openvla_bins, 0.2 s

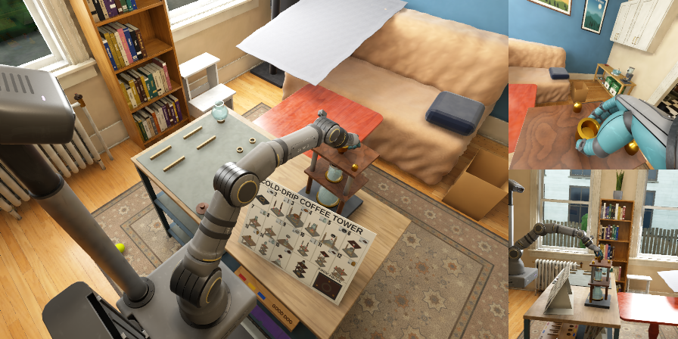R 306 -84 1023, 1 21 98, 100 -1 0, 31, tips 13 16 105, 17 60 105, 4 60 105. Base. Camera 1063, -1 -66 -75

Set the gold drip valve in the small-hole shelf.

128 131 131 128 128 128 51 128 128 128 128 128 128 128 128 128 128 128 128
